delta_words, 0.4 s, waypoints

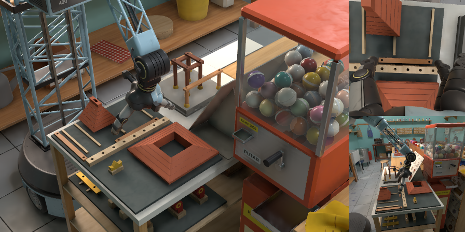R -151 1124 1433, -24 93 29, 76 -1 65, 151, tips 0 -88 176, 30 124 158, 0 86 178, -30 124 157. Camera 2041, -1 62 79, 100 2 0

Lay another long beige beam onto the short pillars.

R down 29 tipaway 0 open 1t500500500i500501499m500500500r500500500
